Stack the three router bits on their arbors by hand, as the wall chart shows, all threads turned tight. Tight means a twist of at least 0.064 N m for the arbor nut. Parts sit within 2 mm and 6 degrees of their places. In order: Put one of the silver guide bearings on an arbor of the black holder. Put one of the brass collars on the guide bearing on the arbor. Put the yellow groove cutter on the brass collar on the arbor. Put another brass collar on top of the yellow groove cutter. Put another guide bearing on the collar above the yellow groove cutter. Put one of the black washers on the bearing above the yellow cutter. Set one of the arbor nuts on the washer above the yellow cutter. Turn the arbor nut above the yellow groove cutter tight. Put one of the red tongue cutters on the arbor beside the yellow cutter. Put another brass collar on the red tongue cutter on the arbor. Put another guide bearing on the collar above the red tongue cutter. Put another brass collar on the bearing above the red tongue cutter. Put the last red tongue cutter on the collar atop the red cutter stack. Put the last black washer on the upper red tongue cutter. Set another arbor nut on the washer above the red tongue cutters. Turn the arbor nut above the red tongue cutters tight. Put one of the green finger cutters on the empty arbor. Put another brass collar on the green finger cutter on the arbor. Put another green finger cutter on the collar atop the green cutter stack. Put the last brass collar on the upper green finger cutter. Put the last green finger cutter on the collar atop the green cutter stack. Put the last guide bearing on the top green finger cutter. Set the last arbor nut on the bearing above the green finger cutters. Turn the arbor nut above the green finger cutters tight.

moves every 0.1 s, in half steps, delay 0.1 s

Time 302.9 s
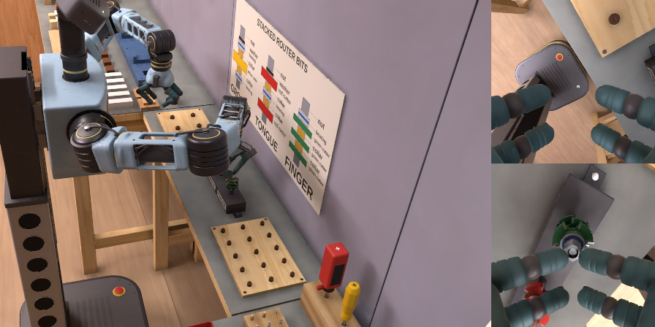C535 R508735579500600500433500426004t519490609i519511609m481510609r481490609e493668505 L449717642497600501598503479031t519523609i519476609m481477609r481523609e400668698

R501500502502526499500t500505500i500495500m500495500r500505500
R504500503502542499500t500500499i500500501m500495500r500505500
R506502504500572500500t500502498i500497498m500499499r500501499e501496511
R512502505500600500500t500504496i500494495m500497496r500503496
R518500504500624500500t500506496i500492494m500494494r500506494
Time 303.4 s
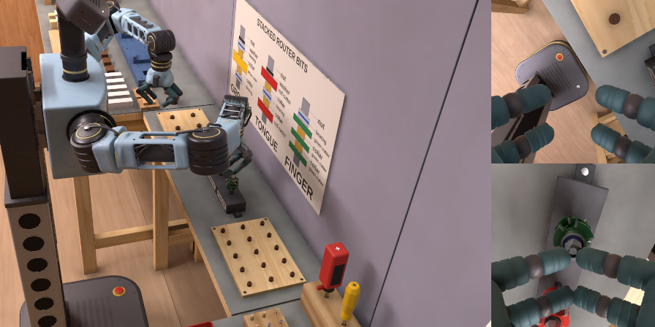C535 R509735580500600500410500456003t519491610i519510610m481507609r481493609e493668507 L449717642497600501598503479031t519523609i519476609m481477609r481523609e400668698

R521500501500640500500e500492509
R521500496500648500500e499488507
R520500492500650500500e498486505
R518500486500650500500e497490499
R516500483499652498500e496492493
